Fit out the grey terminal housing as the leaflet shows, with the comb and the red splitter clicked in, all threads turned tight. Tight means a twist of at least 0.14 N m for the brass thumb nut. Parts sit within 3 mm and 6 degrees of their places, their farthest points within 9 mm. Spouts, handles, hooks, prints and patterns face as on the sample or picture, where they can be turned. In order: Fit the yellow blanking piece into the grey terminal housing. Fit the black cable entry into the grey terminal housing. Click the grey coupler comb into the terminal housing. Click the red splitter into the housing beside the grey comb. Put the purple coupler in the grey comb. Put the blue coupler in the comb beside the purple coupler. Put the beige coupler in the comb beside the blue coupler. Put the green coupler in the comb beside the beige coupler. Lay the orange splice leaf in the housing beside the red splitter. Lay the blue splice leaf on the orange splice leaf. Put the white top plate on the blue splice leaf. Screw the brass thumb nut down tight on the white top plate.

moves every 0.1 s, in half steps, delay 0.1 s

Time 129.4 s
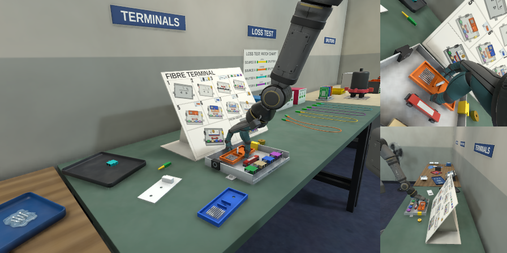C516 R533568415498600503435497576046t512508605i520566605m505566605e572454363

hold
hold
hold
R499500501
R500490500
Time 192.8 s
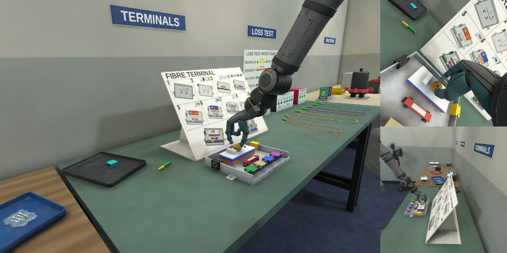C516 R532560414500600501433500575015t512521604i513561605m505537561e582449363

hold
R500502500500494500500
R501508499499482501500
R503512500497470500500
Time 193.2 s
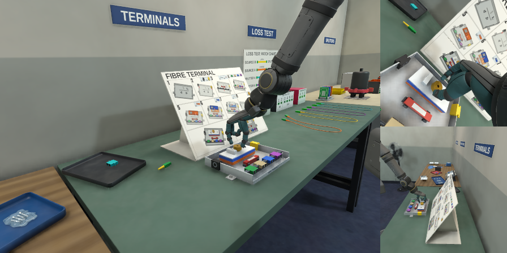C516 R532560414500600500433500574017t512518604i513561605m505537562e582449364

R503512500499460501500
R501508501500462500500
hold
R499500501
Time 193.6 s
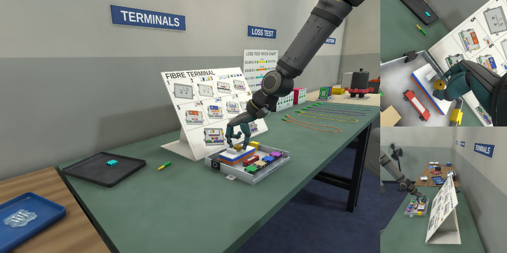C516 R533562414500600500420500560017t512518604i513561605m505537562e591453369

hold
Rt501505500i500496500
hold
Rt500505500
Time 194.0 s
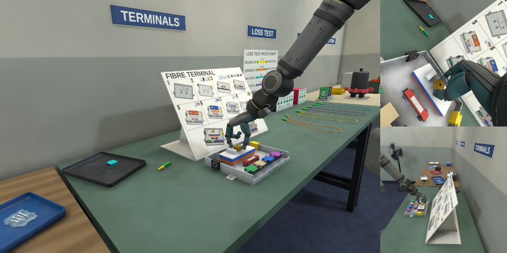C516 R533562414500600500418500557015t513520604i513559605m505537562e594455370

Rt500499500i500496500
Rt500499500i500496500
Rt501506499i501495499
Rt502522493i503483494m500500498
Rt504534486i505472487m500500497
Rt504536483i505468484
Rt504536483i505468483m500500497
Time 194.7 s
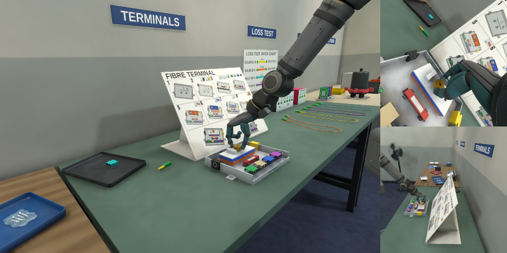C516 R533562414500600500418500557010t513523604i514555605m505537561e594455370

Ri506468483m500500497
hold
Rm500500497
hold
hold
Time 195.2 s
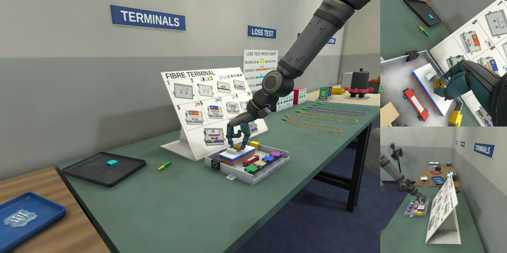C516 R533562414500600500418500557010t513523604i513555605m505537556e594455370

R497500500500516500500m500500498
R499500499500532500500
R499500499500546500500
R499500501500552500500
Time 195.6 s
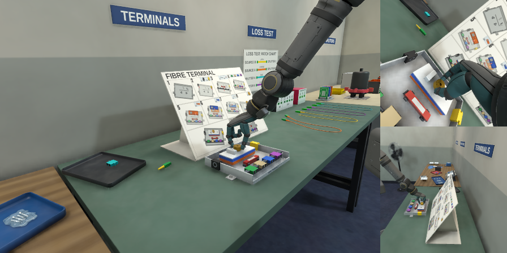C516 R533563414500600500423500564010t511524604i513555605m505537554e591453369

R500500503500554500500t507535483m500501499
R500498503501554499500
R501498501501554499500
R503498503501554499500t512535483
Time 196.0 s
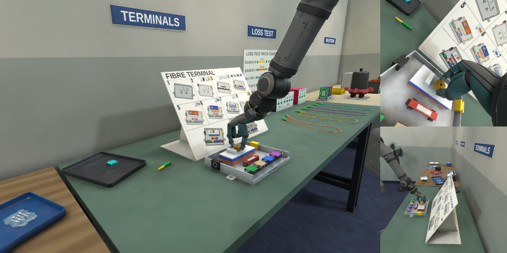C516 R532563413500600499444500583009t507524604i514555605m505538553e577450362

R503498503501546499500
R503498503501534499500
R503498503500526500500
R501500501500522500500t513535482
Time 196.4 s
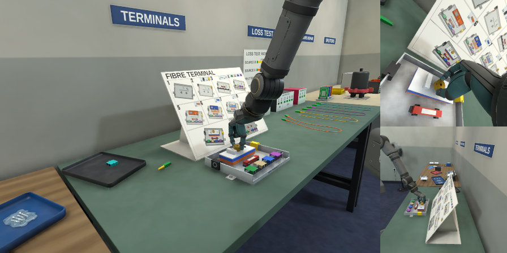C516 R532563414500600500465500594009t507524604i514555605m505538553e565449354

R501500501500520500500
R503500500501518499500
R503500500501518499500t514535482
R503500500500518500500
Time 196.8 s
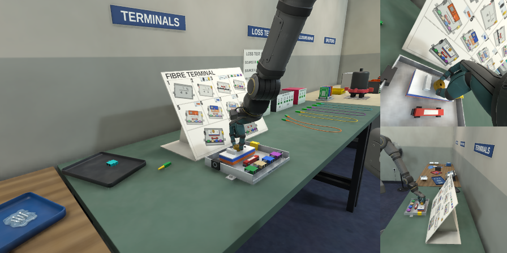C516 R532563414500600500474500597009t508524604i514555605m505538553e560450350

R500500500500498500500
hold
Rt514536482i505469484
hold
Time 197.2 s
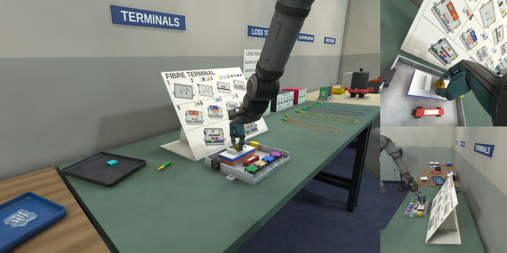C516 R533563414500600500475500597010t509524604i514555605m505538553e558450349

R500500500500500500500
Rt512532485i504473487
R500500500t505514496i501488496
Rt499500500i501500500
R500502500t500499500i500501500
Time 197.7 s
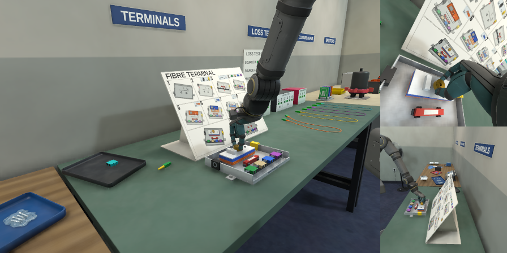C516 R533563414500600500474500597010t510523604i514555605m505538553e559450350

Rt501498500i500501500
Rt501498500i499502500
Rt501496500i499504500
Rt502493500i499507500m500499504
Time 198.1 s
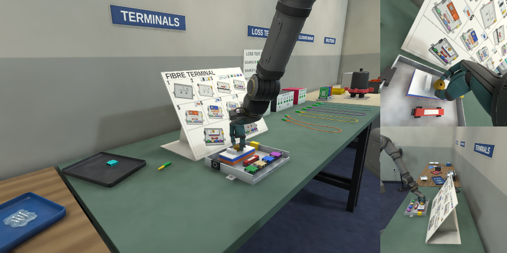C516 R533563414499600500475500597015t509520604i514558605m505538553e559450350

Rt503495500m500500505
R500498500t503498500i500502500m500500505
R500480500i500499500m500500505
R500454500t501498500i500501500m500500504
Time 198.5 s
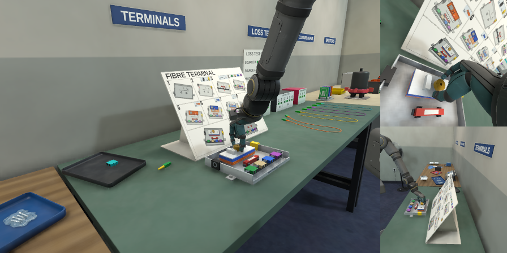C516 R533563414500600500475500597022t512516604i513564605m505537558e559450350

R506420495500494500500t501492500i500507500m500499504
R513394485500488500500t501487500i500513500
R523384478500482500500
R529388476499480499500t500493500
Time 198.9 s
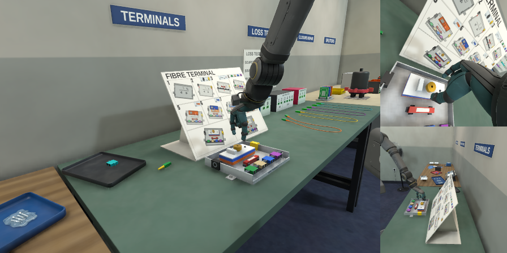C516 R534551413499600500472499596034t513508604i513572605m505536562e562444345

R528410477499482499500
R522434482499486499500
R512460489
R506480495
